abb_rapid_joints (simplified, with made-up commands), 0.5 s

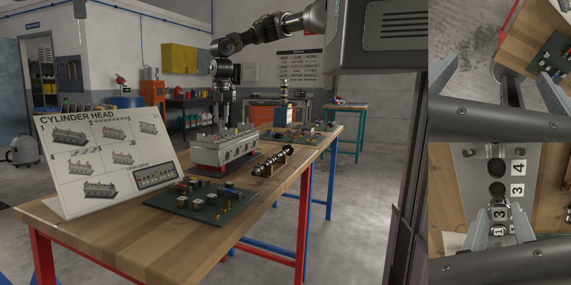R joints 97 55 -117 98 -68 1 46, 491 -434 192, 0 1 -100, -100 6 0, 31. L joints 131 23 -130 82 -74 40 141, 582 285 470, 0 0 -100, 0 -100 0, 110. Torso joints 932. Base. Camera 197 679 343, 27 -94 -21, -96 -28 0
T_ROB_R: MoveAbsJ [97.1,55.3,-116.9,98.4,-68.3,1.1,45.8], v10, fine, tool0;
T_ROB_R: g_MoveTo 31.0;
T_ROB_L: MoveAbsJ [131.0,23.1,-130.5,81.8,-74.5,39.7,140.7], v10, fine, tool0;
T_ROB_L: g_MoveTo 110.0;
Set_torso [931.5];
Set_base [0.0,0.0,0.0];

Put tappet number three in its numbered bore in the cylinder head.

T_ROB_R: MoveAbsJ [93.0,55.2,-117.4,95.2,-64.6,-0.6,43.0], v80, fine, tool0;
T_ROB_R: g_MoveTo 0.0;
